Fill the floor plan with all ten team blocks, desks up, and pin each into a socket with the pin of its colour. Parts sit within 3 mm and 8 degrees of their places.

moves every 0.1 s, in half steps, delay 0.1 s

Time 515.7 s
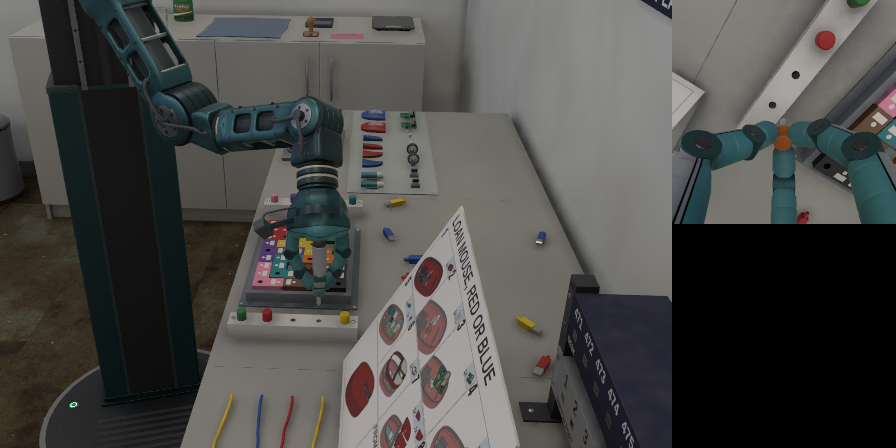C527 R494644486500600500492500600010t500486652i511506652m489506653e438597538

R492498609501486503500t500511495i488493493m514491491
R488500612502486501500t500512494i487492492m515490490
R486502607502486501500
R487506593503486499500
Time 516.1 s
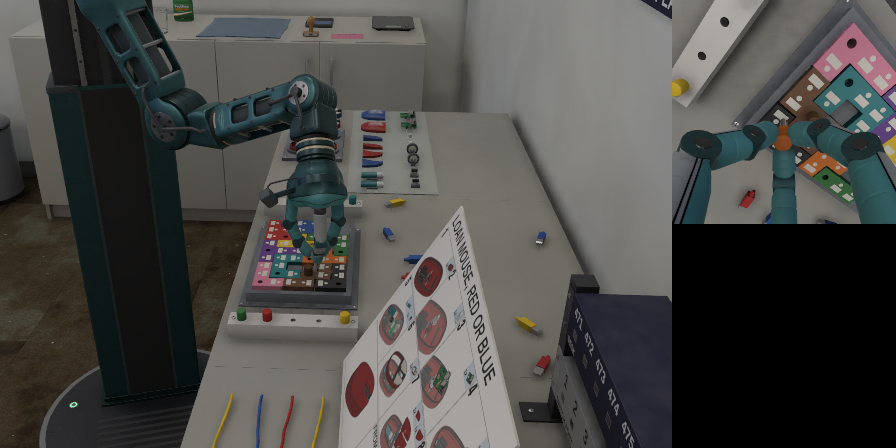C527 R493643508499600499483501598010t500486652i511506652m489506652e432604550

R488510572503488499500
R491516545503492499500t500510496i489493494m512492493
R496520524t500508496i491495495m510493494
R499518508500498500500m510493494
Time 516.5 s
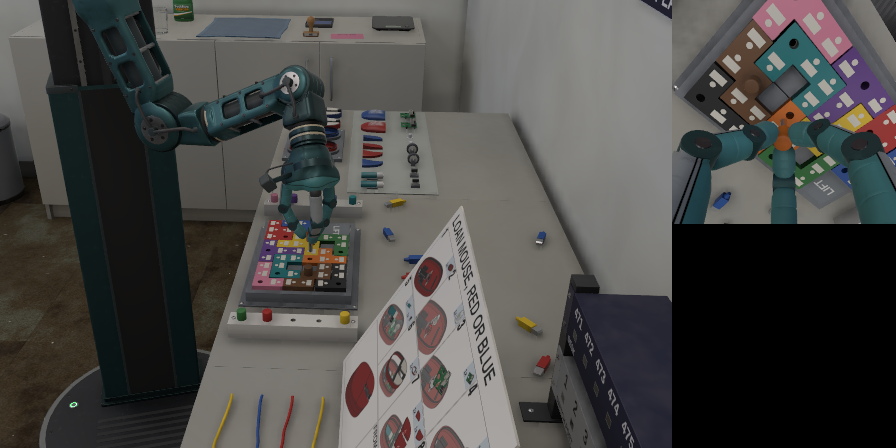C527 R490645524500600500474500597010t500486652i511506652m489506652e425607557

R500514500m510493494
Rm510493494
Rm510493494
R500500500m510493494
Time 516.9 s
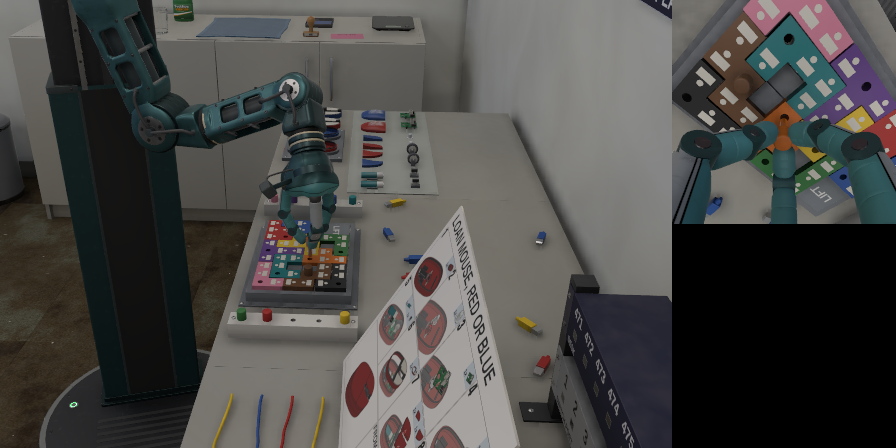C527 R490648525500600500473500596010t500486652i511506652m489506652e423608558

Rm510492494
Rm510492494
R499502502498500499500m510492494
R499504502496500499500m510492494
R499508502m510492494
R499510502m510492494
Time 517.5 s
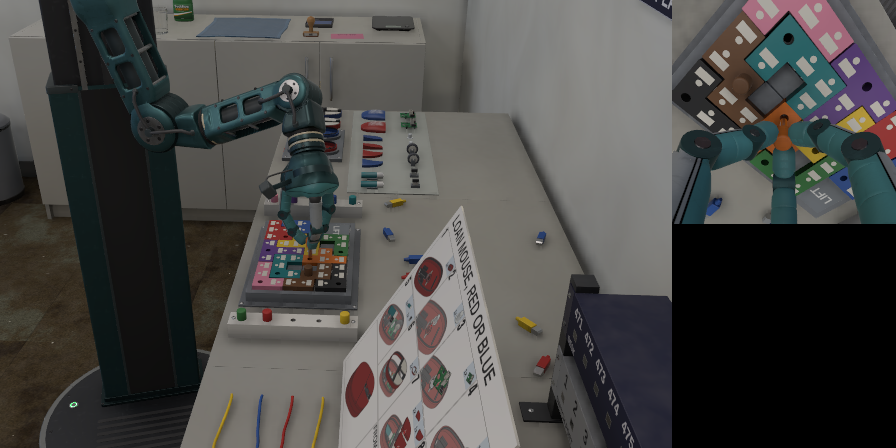C527 R490648526500600498473502596010t500486652i511506652m489506652e423608558

R500512500m510492494
R500512500m510492494
R500510500m510492494
R500510500i492494495m510492494
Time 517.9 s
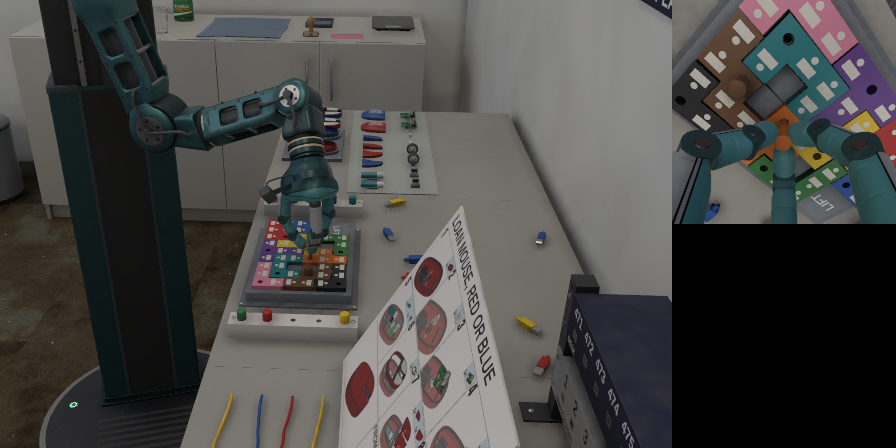C527 R490651526500600498473502596010t500486652i511506652m489506652e422608559

R500512500i492494495m510492494
R500512500i492494495m510492494
R500510500i492494495m510492494
R500510500i492494495m510492494
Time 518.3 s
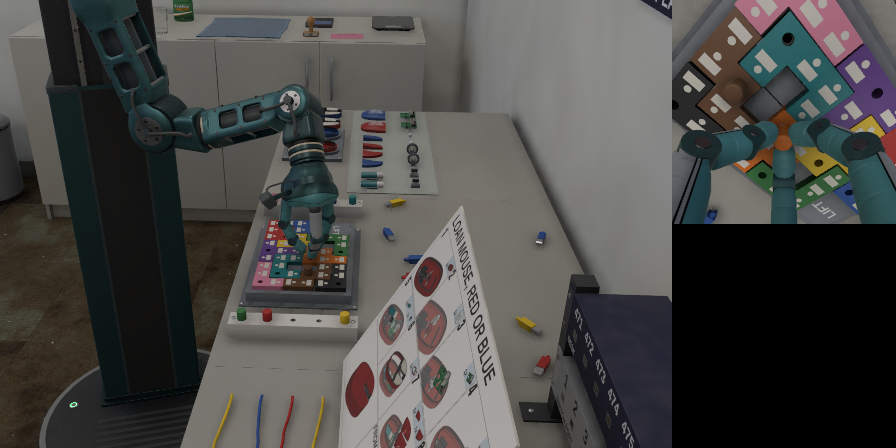C527 R490653526500600498473502596010t500486652i511507652m489506652e422608559

Ri492494496m510492494
Ri492494496m510492494
Ri492494496m510492494
Ri491494495m510492494
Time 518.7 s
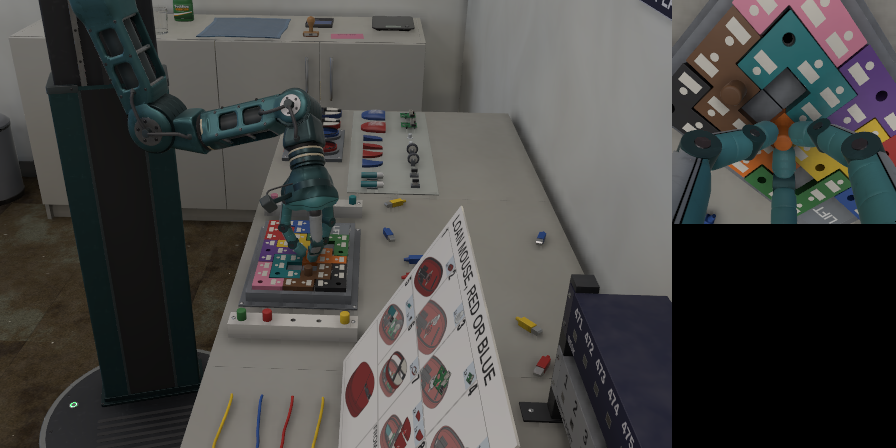C527 R490655526500600498473502596010t500486652i511507652m489506652e422608559

Rt500506497i494495496m507494495
Rt500502499i498498499m503498499
R500498500t500499500i501500500m499500500
Rt500499500i501501500m499501500
R500496500t500498500i502501500m498501500
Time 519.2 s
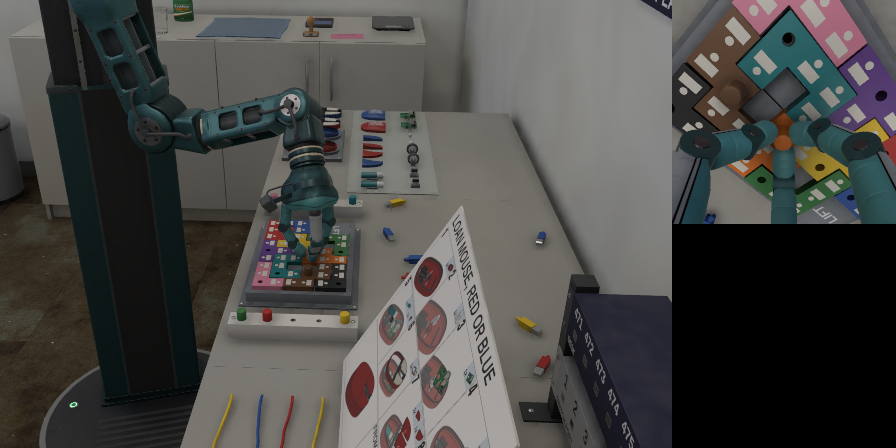C527 R490655526500600498473502596012t500485652i512507652m488507653e421609559

R500490500t500498500i502501500
R500484500t500494500i505503500m494503500
R502476511500496500500t500493500i507504500m492504500
R508470526500490500500t500495500
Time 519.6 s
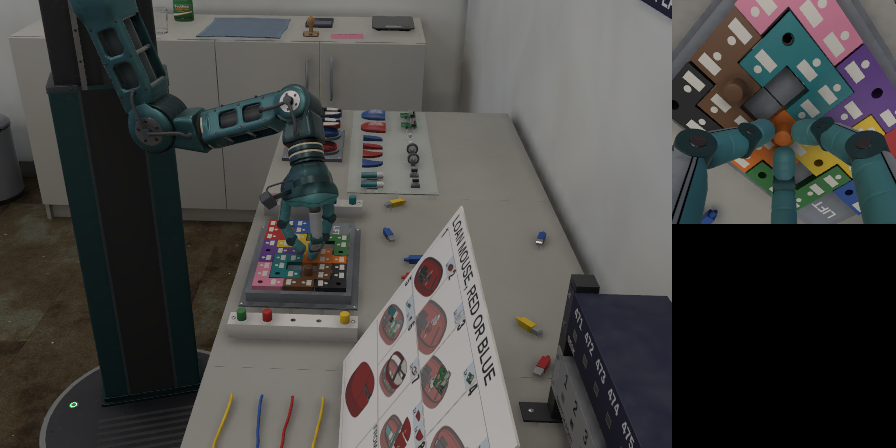C527 R490653526500600498473502596017t500482652i514508652m486508653e422608559

R515474554501480503500
R520484583502470505500t500499500
R523494605503460503500
R522500618501456503500
